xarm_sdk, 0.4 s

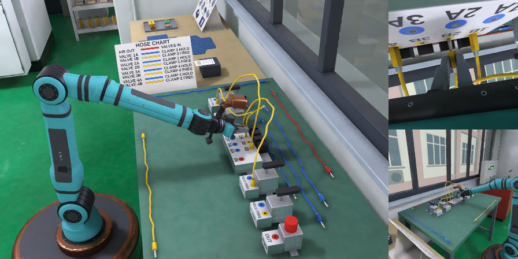R 736 335 86, 63 64 -45, -71 70 0, 13. Base. Camera 1058 -992 1001, -32 77 -55, 94 34 -7
arm.set_servo_cartesian([736.0, 334.8, 86.2, -179.6, 63.4, -134.2])
arm.set_gripper_position(98)
base.move(0.0, 0.0, 0.0)

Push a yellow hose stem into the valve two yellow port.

arm.set_servo_cartesian([735.8, 334.5, 52.4, -179.5, 63.3, -134.1])
arm.set_gripper_position(3)
base.move(0.0, -0.1, 0.0)
